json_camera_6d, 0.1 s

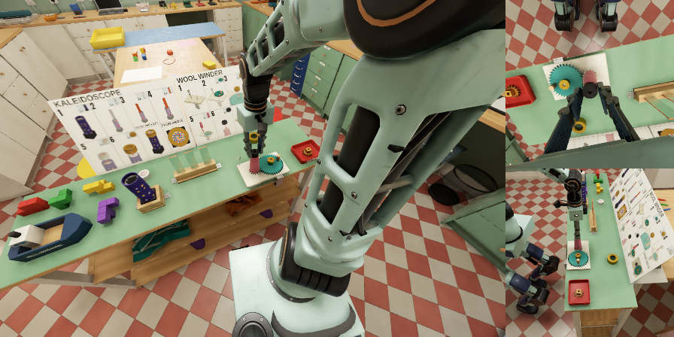R 8 -68 617, 0 60 80, -89 37 -28, 33. Camera 1353, 0 -60 -80
{"arm": {"position": [0.008, -0.068, 0.617], "rotation": [0.464, 0.711, -0.528, -0.886, 0.373, -0.277], "gripper": 0.033}}

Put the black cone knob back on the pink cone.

{"arm": {"position": [0.008, -0.067, 0.618], "rotation": [0.718, 0.560, -0.414, -0.696, 0.575, -0.430], "gripper": 0.040}}
